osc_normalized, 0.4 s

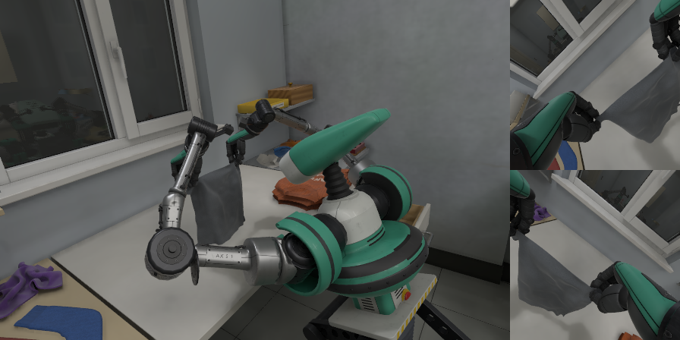R 528 37 1082, 5 10 -99, 97 25 8, 0, tips 15 48 121, 21 56 126, 4 51 124, -12 48 122, -28 50 109. L 498 238 1086, 8 1 -100, -100 0 -8, 0, tips 15 -49 122, 22 -58 126, 4 -50 124, -13 -49 122, -28 -51 110. Base. Camera -306 691 1442, 70 -62 -35, -69 -72 -9

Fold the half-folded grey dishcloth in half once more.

[0.000, 0.000, 0.000, 0.000, 0.000, 0.000, 1.00, 0.000, 0.000, 0.000, 0.000, 0.000, 0.000, 0.000, 0.000, 0.000, 0.000, 0.000, 0.000, 0.000, 0.000, 0.000, -0.003, 0.037, -0.003, 0.000, 0.000, 0.000, 1.00, 0.000, 0.000, 0.000, 0.000, 0.000, 0.000, 0.000, 0.000, 0.000, 0.000, 0.000, 0.000, 0.000, 0.000, 0.000, 0.000, 0.000, 0.000]
